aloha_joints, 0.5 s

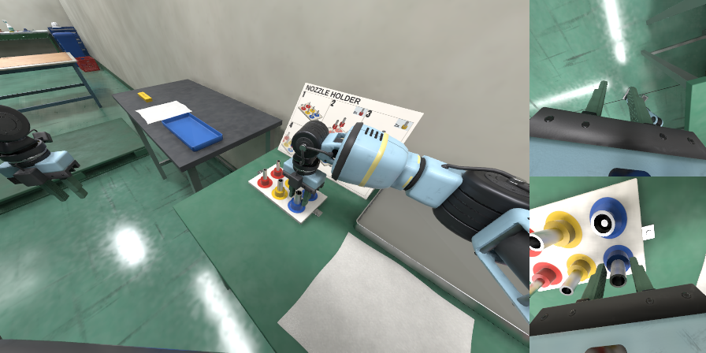R joints 106 20 -83 81 -98 92 -76, 554 -84 52, -1 0 -100, -69 -73 0, 39. L joints 103 74 -71 85 86 -98 25, 479 543 115, -1 0 -100, 27 -96 0, 35. Torso joints 424. Base. Head 3 43. Camera 188 4 478, 73 4 -68, 5 -100 0
[1.802, 1.296, -1.235, 1.476, 1.509, -1.715, 0.439, 0.32, 1.849, 0.350, -1.450, 1.418, -1.717, 1.614, -1.329, 0.36, 0.424, 0.000, 0.000, 0.000, 0.049, 0.749]

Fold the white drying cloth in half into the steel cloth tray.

[1.802, 1.296, -1.235, 1.475, 1.509, -1.715, 0.439, 0.32, 1.934, 0.348, -1.401, 1.426, -1.650, 1.704, -1.318, 0.36, 0.424, 0.000, 0.000, 0.000, 0.049, 0.749]
